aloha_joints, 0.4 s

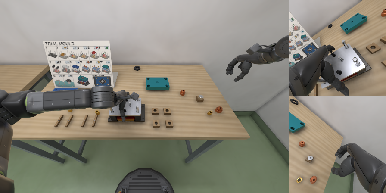R joints 123 73 -113 93 86 -60 21, 521 -440 204, 0 0 -100, 100 0 0, 43, tips 15 18 124, 23 75 125, 6 75 125, -10 40 66, -21 39 60. L joints 82 44 -90 127 44 -79 89, 425 96 70, -2 -13 -99, -100 1 1, 96, tips 15 31 112, 21 -124 112, 4 -124 113, -13 -125 109, -29 -121 89. Torso joints 297. Base. Head 0 46. Camera 91 -2 526, 67 0 -74, 0 -100 0
[1.432, 0.766, -1.568, 2.216, 0.773, -1.376, 1.560, 1.00, 0.015, 0.031, 0.112, 0.021, -0.124, 0.112, 0.004, -0.124, 0.113, -0.013, -0.125, 0.109, -0.029, -0.121, 0.089, 2.143, 1.271, -1.980, 1.619, 1.501, -1.054, 0.373, 0.44, 0.015, 0.018, 0.124, 0.023, 0.075, 0.125, 0.006, 0.075, 0.125, -0.010, 0.040, 0.066, -0.021, 0.039, 0.060, 0.297, 0.000, 0.000, 0.000, -0.001, 0.798]

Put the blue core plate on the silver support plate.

[1.480, 0.781, -1.526, 2.230, 0.852, -1.405, 1.533, 1.00, 0.015, 0.037, 0.106, 0.021, -0.130, 0.107, 0.004, -0.130, 0.108, -0.012, -0.131, 0.104, -0.031, -0.126, 0.082, 2.144, 1.271, -1.980, 1.619, 1.501, -1.054, 0.373, 0.45, 0.015, 0.018, 0.124, 0.023, 0.076, 0.126, 0.006, 0.076, 0.125, -0.010, 0.040, 0.066, -0.021, 0.039, 0.060, 0.297, 0.000, 0.000, 0.000, -0.001, 0.798]
